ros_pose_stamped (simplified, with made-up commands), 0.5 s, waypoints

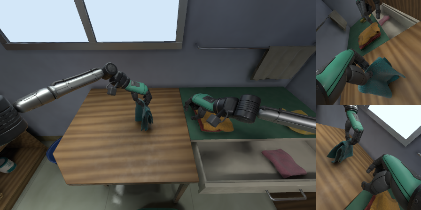R 469 -137 971, 22 23 -95, 81 49 31, 16, tips 15 25 124, 15 68 125, 7 44 74, -10 40 66, -21 39 60. L 557 70 937, 1 -11 -99, -13 99 -11, 2, tips 15 -42 122, 16 -60 126, 3 -59 125, -13 -53 122, -28 -54 109. Base. Head 0 41. Camera 109 0 1374, 71 0 -70, 0 -100 0
right_pose: {position: {x: 0.4690, y: -0.1370, z: 0.9714}, orientation: {x: 0.479, y: 0.863, z: 0.157, w: 0.040}}
right_gripper: {position: 0.0161}
right_thumb: {thumb_x: 0.0147, thumb_y: 0.0249, thumb_z: 0.1241}
right_index: {index_x: 0.0153, index_y: 0.0683, index_z: 0.1254}
right_middle: {middle_x: 0.0066, middle_y: 0.0437, middle_z: 0.0744}
right_ring: {ring_x: -0.0099, ring_y: 0.0402, ring_z: 0.0663}
right_little: {little_x: -0.0209, little_y: 0.0395, little_z: 0.0595}
left_pose: {position: {x: 0.5568, y: 0.0702, z: 0.9371}, orientation: {x: -0.063, y: 0.997, z: -0.054, w: 0.001}}
left_gripper: {position: 0.0022}
left_thumb: {thumb_x: 0.0147, thumb_y: -0.0421, thumb_z: 0.1223}
left_index: {index_x: 0.0160, index_y: -0.0601, index_z: 0.1258}
left_middle: {middle_x: 0.0031, middle_y: -0.0586, middle_z: 0.1252}
left_ring: {ring_x: -0.0132, ring_y: -0.0527, ring_z: 0.1219}
left_little: {little_x: -0.0276, little_y: -0.0543, little_z: 0.1092}
base: {forward: 0.0000, left: 0.0000, turn_left: 0.000}
head: {pan: -0.001, tilt: 0.720}

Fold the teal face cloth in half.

right_pose: {position: {x: 0.4690, y: -0.1370, z: 0.9717}, orientation: {x: 0.480, y: 0.862, z: 0.160, w: 0.040}}
right_gripper: {position: 0.0163}
right_thumb: {thumb_x: 0.0148, thumb_y: 0.0241, thumb_z: 0.1241}
right_index: {index_x: 0.0152, index_y: 0.0683, index_z: 0.1253}
right_middle: {middle_x: 0.0065, middle_y: 0.0435, middle_z: 0.0738}
right_ring: {ring_x: -0.0100, ring_y: 0.0404, ring_z: 0.0656}
right_little: {little_x: -0.0214, little_y: 0.0395, little_z: 0.0590}
left_pose: {position: {x: 0.5555, y: 0.0725, z: 0.9359}, orientation: {x: -0.064, y: 0.997, z: -0.054, w: 0.001}}
left_gripper: {position: 0.0000}
left_thumb: {thumb_x: 0.0200, thumb_y: -0.0713, thumb_z: 0.1064}
left_index: {index_x: 0.0195, index_y: -0.0385, index_z: 0.1168}
left_middle: {middle_x: 0.0043, middle_y: -0.0481, middle_z: 0.1202}
left_ring: {ring_x: -0.0129, ring_y: -0.0520, ring_z: 0.1213}
left_little: {little_x: -0.0271, little_y: -0.0549, little_z: 0.1092}
base: {forward: -0.0003, left: -0.0008, turn_left: 0.001}
head: {pan: -0.014, tilt: 0.728}
